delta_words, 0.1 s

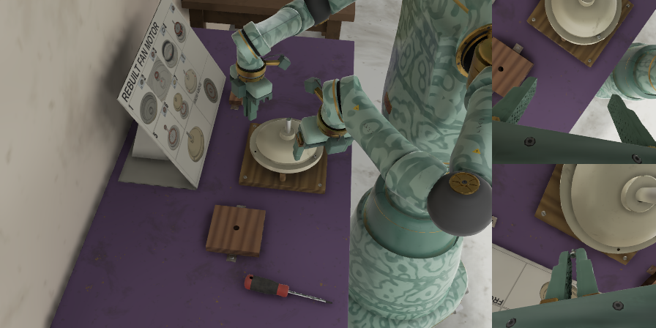R 13 968 1072, 0 100 0, 57 0 -82, 8. L 157 863 843, -8 94 33, 97 0 25, 90. Base. Camera 1090, 0 73 68, 100 0 0

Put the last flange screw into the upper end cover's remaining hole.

R right 6 down 2 near 50 cw 3 open 1 L right 0 B500500500
